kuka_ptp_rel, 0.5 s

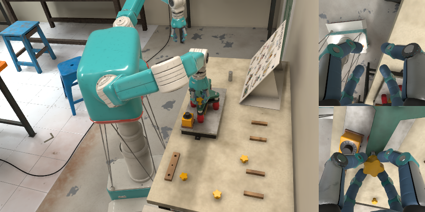R joints 119 60 -107 119 -66 67 -64, 383 -181 176, -1 -1 -100, 71 -70 -1, 24, tips 0 -18 123, 20 0 123, 0 19 122, -20 0 123. L joints 103 93 -87 130 -69 85 96, 337 324 212, -1 0 -100, 77 63 -1, 41, tips 0 27 123, 27 0 123, 0 -27 123, -27 0 124. Torso joints 395. Base. Camera 290 -1119 983, -7 75 -66, 99 -2 -13

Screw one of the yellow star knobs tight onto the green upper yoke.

R: PTP_REL {A1 -1.29, A2 -1.14, A3 -0.64, A4 0.01, A5 -1.56, A6 -1.03, A7 1.12}
R: GRIP(9.5)
R: SET_index({index_x 1.0, index_y 0.0, index_z 0.0})
R: SET_middle({middle_x -1.0, middle_y 0.0, middle_z 0.0})
L: PTP_REL {A1 -0.02, A2 0.05, A3 -0.01, A4 0.00, A5 -0.01, A6 -0.02, A7 -0.06}
L: GRIP(41.2)
SET_base({forward 0.1, left 0.0, turn_left 0.04})
